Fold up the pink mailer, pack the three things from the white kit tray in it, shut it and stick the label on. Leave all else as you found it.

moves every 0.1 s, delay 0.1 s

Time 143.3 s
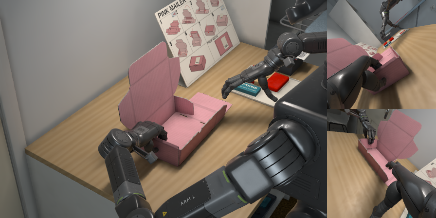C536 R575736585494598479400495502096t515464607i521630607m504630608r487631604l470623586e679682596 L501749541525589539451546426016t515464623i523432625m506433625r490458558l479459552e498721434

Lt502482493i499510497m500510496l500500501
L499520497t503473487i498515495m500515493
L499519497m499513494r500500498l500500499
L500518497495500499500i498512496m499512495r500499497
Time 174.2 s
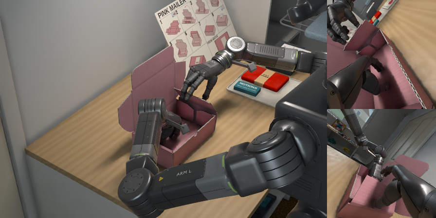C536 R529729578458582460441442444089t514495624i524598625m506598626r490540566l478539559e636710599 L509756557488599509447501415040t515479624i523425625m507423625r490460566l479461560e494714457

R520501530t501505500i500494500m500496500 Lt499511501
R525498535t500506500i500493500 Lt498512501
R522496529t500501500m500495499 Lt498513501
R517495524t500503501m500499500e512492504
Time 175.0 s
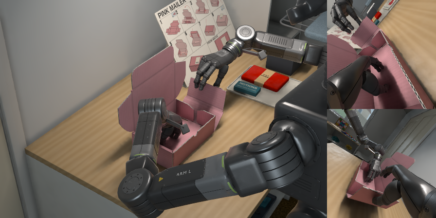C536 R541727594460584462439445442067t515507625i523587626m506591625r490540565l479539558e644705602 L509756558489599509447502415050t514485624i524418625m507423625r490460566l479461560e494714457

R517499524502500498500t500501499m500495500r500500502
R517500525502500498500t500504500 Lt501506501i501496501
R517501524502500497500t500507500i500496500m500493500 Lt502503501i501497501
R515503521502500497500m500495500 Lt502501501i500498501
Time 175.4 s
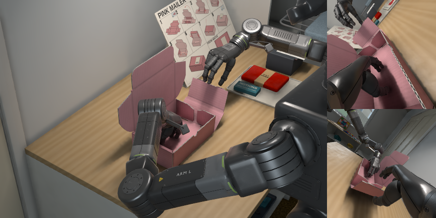C536 R548727603462585464438448441063t515507624i523585626m506586625r490540566l479539559e646703602 L509756558489599509447502415056t513491624i525416625m507423625r490460566l479461560e494714457

R512507517503500496500t500504500i500496500m500495500 Lt502499500i500500501
R508512513504500496500t500504500i500496500m500495500 Lt503497500i500501500
R506516510504500495500t500501500i500499500m500499500 Lt503495500i500502500
R505517509504499495500t500511499i500495499m500495499r500500498l500500499 Lt504494500i500503500
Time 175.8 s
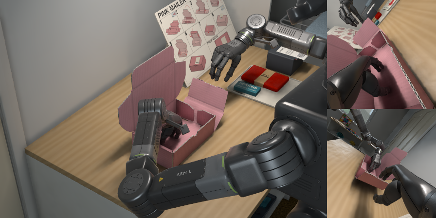C536 R554730611466588468436453439052t515513624i523580626m506580625r490540566l479539559e647701603 L509756558489599510447502415057t513492625i525417626m507423625r490460566l479461560e494714457

R505515508504499496500t500502500i500498500m500499500r499500500l501500500 Lt504492500i499504500
R502508505502500498500t500507499i500495499m500495499r500500499e500496501 Lt504491500i499506501
Rt500497500i500501500m500501500r500500501l500500501e501496501 Lt504489500i499507501
Lt505488500i499508500
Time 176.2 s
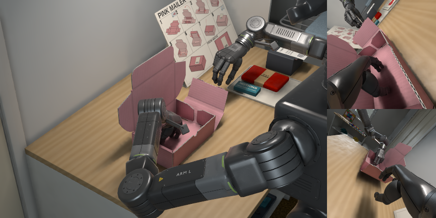C536 R557735614470591472434459437043t515518624i523576625m506577625r490540566l479539559e647701603 L509756558489599509447502415057t513492624i525416626m507423625r490460566l479461560e494714457

Rm500502501 Lt505488500i499509500
Lt505488500i499510500
Lt504488499i499511499
Li499512499
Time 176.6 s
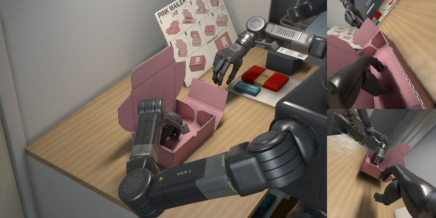C536 R557735614470591472434459437047t515516624i523578625m506578625r490540566l478539560e647700603 L509756558489599509447502415052t515487625i524417626m507423625r490460566l479461560e495714457

R498500501
Li499513499
Li499514499
Li499514498
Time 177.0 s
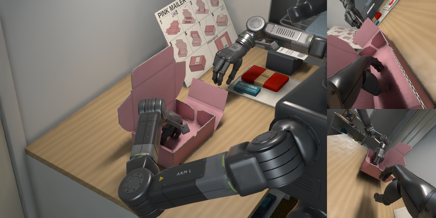C536 R557735614470591472434459437047t515516624i523578625m506578625r490540566l478539560e647700603 L510756558489599509447502415046t517481624i524418626m507423625r490460566l479461560e495714458

Lt501496500i498515498
R498500499 Lt501497501i499514498
R492501489501500499500 Lt500499501i499509499
R485502476501500498500 Lt500501501i500504500
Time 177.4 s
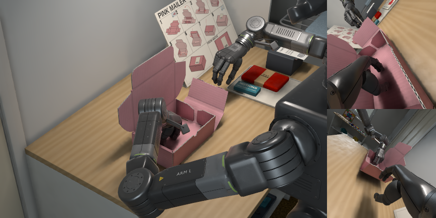C536 R556735614470591472434459437047t515516624i523578625m506578625r490540566l478539560e647700603 L509756557488599509447501415038t517479623i523429624m507423625r490460566l479461560e495714458

R479502468501498498500 Li500499501
R477501468501496499500 Lt499504501i501497501
R474502469500494500500 Lt499505502i501494502
R474501471500494500500t500502500i500499500m500498500 Lt498506502i501492502
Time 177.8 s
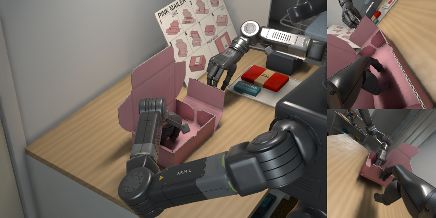C536 R550736603473592472435461435047t515516624i523578625m506578625r490540566l478539560e645702602 L509756557488599508447500415036t517478624i523433624m507423625r490460566l479461560e494713458

R475503470498492501500t500504500e478507499 Lt498507502i501490502
R477504470496491503500t500507500i500497500m500497499r500500498l500500499e478508498 Lt497509501i501488501
R479505472494492505500t500504500i500498500m500499499r500500499 Lt497510501i501487501
R481506475494495505500t500499500i501500500m500501500 Lt497511501i502486501
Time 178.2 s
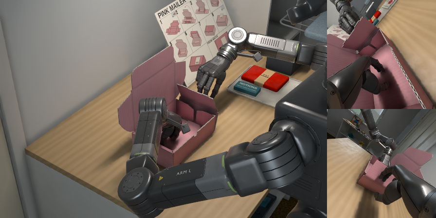C536 R541737591474591467443458429041t515520624i523576625m506575625r490540566l478539560e636705602 L509756557488599508447500415036t517478624i523431625m507423625r490460566l479461560e494714458

R483508478495498504500t500495500i501503500r500500501l501500501 Lt497512501i502487501
R484510480t500496500i501504501 Lt496513501i502488501
R488511485503500497500i500504501 Lt496513500i502489501
R491510490509500493500t500501500i500499500m500501501 Lt496514500i501489501
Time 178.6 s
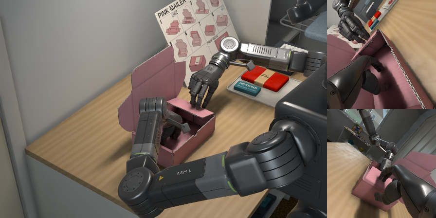C536 R535739582470587460449450430042t515518624i524576625m506574624r490540566l479539560e631710599 L509756558488599508447500415041t516479624i524424625m507423625r490460566l479461560e494714458

R494508494514500490500t500504500m500500501l500500499 Lt496515500
R496508496515500488500t501508499i500496499m500497500r500500498l500500498
R496510497515500488500r500500497 Lt498511500
R496513497515500488500l500500498 Li501489501
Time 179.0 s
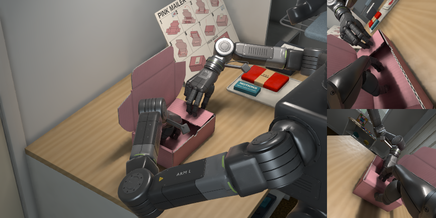C536 R533742579481595474444468423042t515518624i524575625m506575625r490540566l479539559e628707601 L509756557489599509447502415048t513486624i524423625m507423625r490460566l479461560e494714458

R498513498513500490500t500506500e490488504 Lt500507500
R499511500510500492500 Lt501505501
R499508501t500506500 Lt501503501
R499505501502500498500t500507499i500497500m500497500r500501499l500501499 Lt502501501
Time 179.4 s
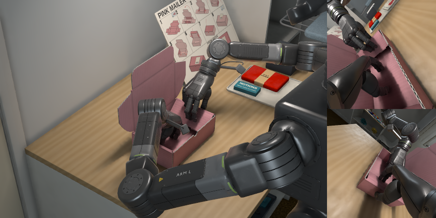C536 R533746579494599492441490420037t515521624i524573624m506573624r490540563l479539557e623702602 L509756557489599509447502415053t512490624i524422625m507423625r490460566l479461560e494714457

Rt501509498m500496499r500501498 Lt502499500
Rt501510498i499496500m500495499l500501498 Lt503498500
Rt501511498i499496500m500494499r500500498 Lt503497500
Rt501512498i499495499r500501498l500500498 Lt504496500i501491501
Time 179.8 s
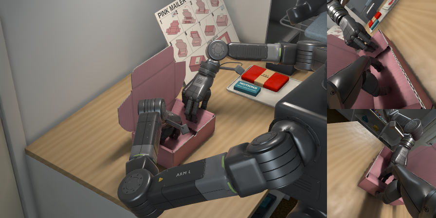C536 R533747580495600494441492419034t515522624i524571625m506572624r490541562l478540556e623702602 L509756557489599509447502415054t513491625i524421625m507423625r490460566l479461560e494714457

Rt501513498i500495499m500495499r500500497l500501498 Lt504494500
Rt501512498i500497499l501501498 Lt504493500
Rt500508499i500500501m500499500r500501497l501501498 Lt504492500
Rt500506499i500501500l500500498 Lt505491500i501492502
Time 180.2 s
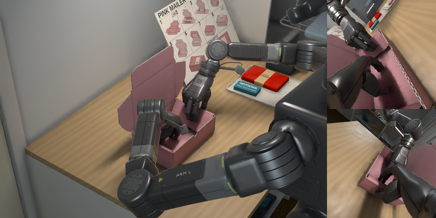C536 R533747580495600494441492419030t515524624i523568624m506569624r490541559l478541553e623702602 L509756557489599509447502415053t513490624i524421625m507423625r490460566l479461560e494714457

R499502501498501501500t501514497i500497500m500496499r499501500l500500499 Lt505490500
R500502502496501503500t501519495i500494498m500494498 Lt505490500i500493501
R501503504493500505500t501522494i499492498m500492497l500500501 Lt504492500
R500503504492500506500t501521494i499492498m500492497 Li500493500
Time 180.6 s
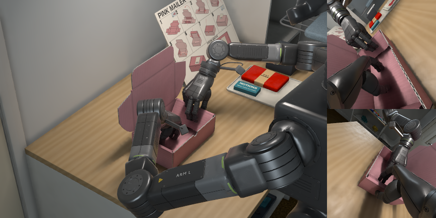C536 R533747580494599492441490420028t515525624i523567625m506568624r490542558l478541552e624703602 L509756557489599510447503416048t515485625i524421626m507423625r490460566l479461560e494714457

R500502504489500508500t501520494i499493499m500493498
R500501504487500510500t501520495i499493499m499494499
R500501505485500511500t501520494i499493498m499494499 Lt502496499
R500501505485500511500t501521494i499492498m499492498r500500499 Lt501497500i500493500
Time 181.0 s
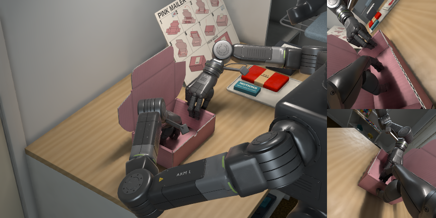C536 R534748582484596479443474422016t516531622i523563624m506563623r489542558l478541553e628707601 L509756557489599509447502415044t517481625i524422626m507423625r490460566l479461560e494714457

R499505503488500509500t501518494l501500499 Lt500498500
R498511502492500506500t499511497i500495499m500496498r500501498 Lt500499500
R497517501t499505499i500497499m500498499l500500499
R497522500t498501500m500496498 Lt499500500
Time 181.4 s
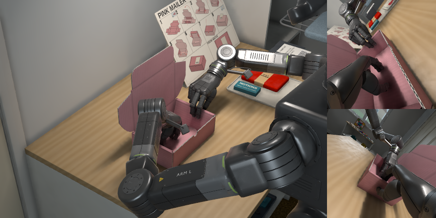C536 R535748583473589464447455428013t516535622i523564625m506564625r490543557l478541552e630712598 L509756557489599509447502415044t517481624i523422625m507423625r490460566l479461560e494714457

R497522499t501512496i499492498m500492497 Lt500501500
R499517500t503525490i498485495m500486494 Li502494501
Lt499502501
R499516501t503525489i498484495m499485494 Lt499503501
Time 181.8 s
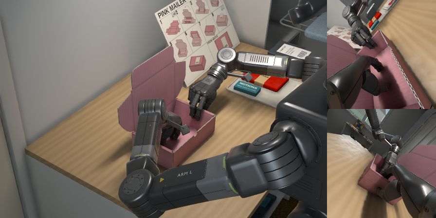C536 R534750583471589464448454428016t516535622i523566625m506566624r490543556l478541551e629713597 L509756557489599509447502415044t516481624i523422625m507423625r490460566l479461560e494714457

R499516500501500496500
R499516500504500494500 Lt498504501i502494500
R498516500506500492500e498494503
R498516500506501492500e498493504 Lt498505501
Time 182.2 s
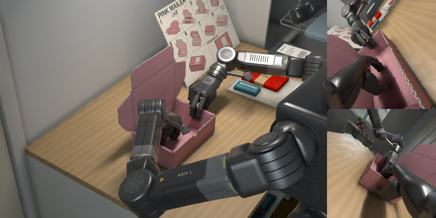C536 R534750583473590467448457426015t516536622i524566625m506566624r490543556l478541551e629713598 L509756557489599509447502415044t516481624i524422625m507423625r490460566l479461560e494714457

R499516500506501492500
R499516500507500491500 Lt497506501i502495501
R499516500507500491500 Lt497507501
R499516501508500491500 Lt497507500
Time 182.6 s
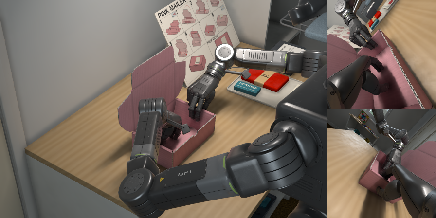C536 R534750583480595475445468423015t516536622i524565625m506565624r490543556l478541551e628709600 L509756557488599509447501415044t516481624i524422625m507423625r490460566l479461560e494714458

R500515501508501492500 Lt497508500
R500515501508501492500 Lt496508500
R500516502507501493500
R501517502506500493500
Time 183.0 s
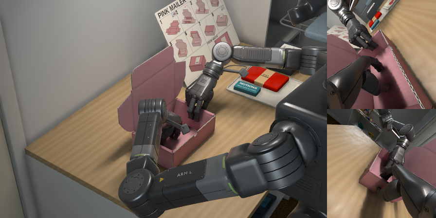C536 R534750583486598484442479421015t517535622i524565625m506564623r490543556l478541551e627706601 L509756557489599509447502415044t516482624i524423625m507423625r490460566l479461560e494714458

Lt496508501
hold
Lt495509501
Lt495510500
hold
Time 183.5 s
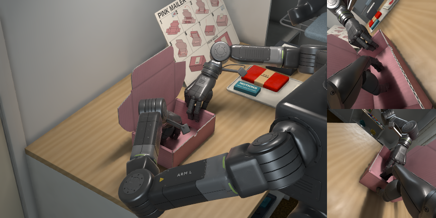C536 R534750583489599487442483420015t517534622i523565624m506564623r490543556l478541551e625705601 L509756557488599509448501415044t516482624i524422625m507423625r490460566l479461560e494714458

R502514503 Lt495510500
R501504502
R501496501500500498500
R501495501 Lt499504500
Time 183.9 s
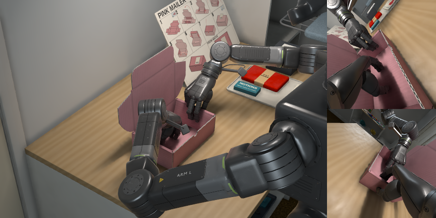C536 R534750583490599488442484420015t516534622i523565624m506564623r490543556l478541551e625705601 L509756557489599509447502415049t513487624i524422625m507423625r490460566l479461560e494714457

Lt499503500
R501497502t503529487i498486495m500487495 Lt499502500
R501498502 Lt500501500
R501503502501501499500 Li500493501
R501507502502501499500 Lt500500501
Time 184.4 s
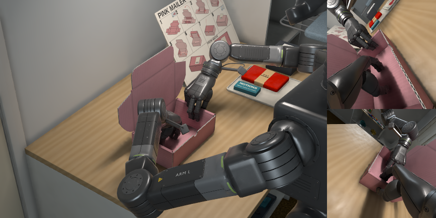C536 R534749583491599487442484420014t516534623i523563625m506563624r490543556l478541551e626705601 L509756557489599509447502415050t514487624i525423625m507423625r490460566l479461560e494714457

R501510502502500498500
R502513502502500497500 Lt501500501
R502516502502500497500 Lt502500500
R502518503503500497500 Lt502500500
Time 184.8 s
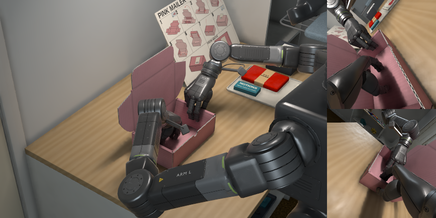C536 R534750583491599489442486420014t516534623i523563624m506563623r490543556l478541551e625704601 L509756557489599509447502415049t513486625i524422626m507423625r490460566l479461560e494714457

R502519503503500496500 Lt503499500
Li501495500
R502518503
Lt504499500
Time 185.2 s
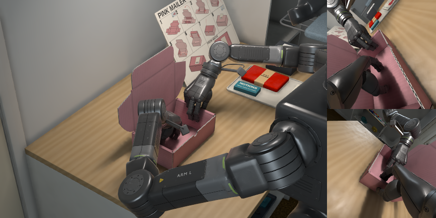C536 R534750582492599492441488420014t516534623i523563624m506563623r490543556l478541551e625704601 L509756557489599510447502415048t513485624i524421625m507423625r490460566l479461560e494714457

Li501497501
Lt505499500
Rt502525490i499486496m499487496 Lt505498501
R501512502t501512496i499494498m500494498 Li501497501
R500504500500500498500t500499500i499500500m500500501 Lt505497501
R500499499499500499500i499501500m500501500 Li500498501
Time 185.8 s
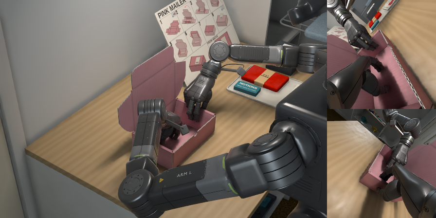C536 R534750582493599492441489420015t516533623i523563624m506563623r490543556l478541551e624704601 L509756557489599510447502415049t514485624i524421625m507423625r490460566l479461560e494714457

R500496500t500499500i500502500m500502500 Lt505497500
R500493500498500501500e503495502 Lt505496500
R499491500498500502500i501503501m500503502r500498505l501498504 Lt505495500
R499493501t500512497i500495499m499496499r500497508l501498507
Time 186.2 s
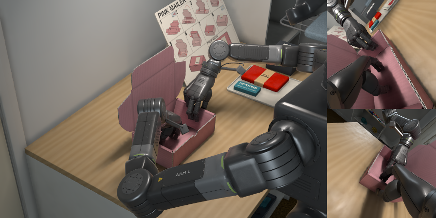C536 R534749582493599490442488420022t516530624i523567624m507566623r490543556l478541551e625704602 L509756557489599509446502416049t514486625i524422626m507423625r490460566l479461560e494714457

R500497502t502525492i499488497m499489497r500498505l501499504 Lt506495500
Rt503532487i498483495m499484494r500500499l501501499 Lt506494500
R500499502 Li499498500
Rt503527488i499487496m500488495 Lt506493499
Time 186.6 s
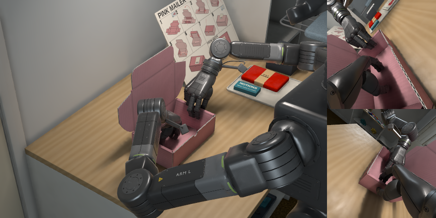C536 R534747582492599489442486420012t516535623i523562624m506562623r490541561l479540555e626703602 L509756557489599509446502416049t514486625i524422626m507423625r490460566l479461560e494714457

R499499501t503528488r500501497l500501498
R499499501i498486496m500487495
Rt503529487i498486495m499487495r500501497l500501498 Lt506493500i499499501
Li499499501
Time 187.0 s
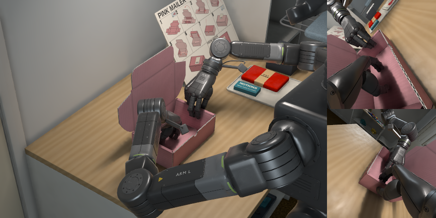C536 R534747583491599489442486420012t516536623i523562625m507562624r490542558l478541553e626703602 L509756557489599509446502416047t516484624i524421625m507423625r490460566l479461560e494714457

hold
hold
Lt502496500
Lt501498500
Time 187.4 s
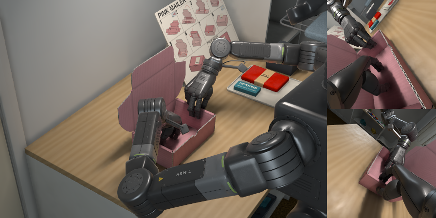C536 R534747583491599489442486420011t516536623i524562625m506562624r490542557l478542552e626703602 L509756557489599509447501415043t518481624i523422625m507423625r490460566l479461560e494714457

Lt500499501
Lt499500501
Rt502519492i498491497m500491496l500500499
Rt500505498i500498499m500498499l500500499 Lt498501501
Rt500499500i500501500m500501500l500500501
R500500501t500499500i500501500m500501500l500500501 Lt497502500
Rt500499500i500502500m500502500 Lt497503500
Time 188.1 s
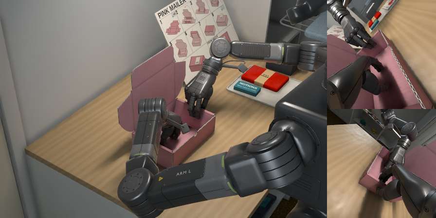C536 R534747583491599489442486420014t516534623i524563625m507563624r490542556l478542551e626703602 L509756557489599508447501415043t518481625i523422626m507423625r490460566l479461560e494714458

Rt500499500 Lt496503500
R499500501t500496500i500503500m500503500r500500501 Lt496504500
R499495500501500499500t500492500i500506500m500506500r500499504l500500501 Li501498500
R498490499501500498500t499493500i500507500m499507500l501497503 Lt495504501
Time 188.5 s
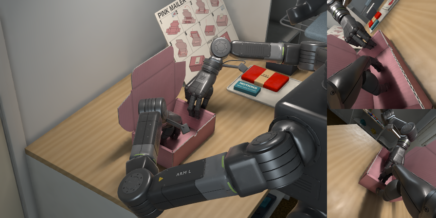C536 R535746583491599489442486420020t516531624i524567625m507566625r490542557l478542552e626703602 L509756557489599509447501415044t517482624i523423625m507423625r490460566l479461560e494714458

R498488499502500498500i500506500m499506500r500497504l501499503 Lt495504501
R498489498502500498500t499498501m500503501r500499505 Li502497501
R498493499i500499501l501498503 Lt494505500
Ri500499501m500503501r500500504l501499504
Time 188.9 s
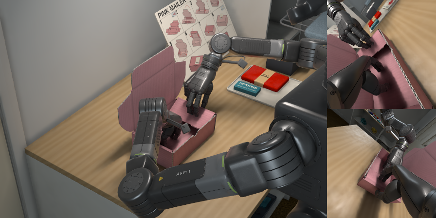C536 R534742582493599492441489420036t515524624i524575625m506574625r490540563l478540555e625700603 L509756557488599508447501415044t517482624i523423625m507423625r490460566l479461560e494714458

Ri500496500m500496500r500500502l500499504 Lt493506500
Rt501510498m500496499l500501501
Rt501517496i499494498m500492498r500500497l500501498
Rt501515496 Li501496501
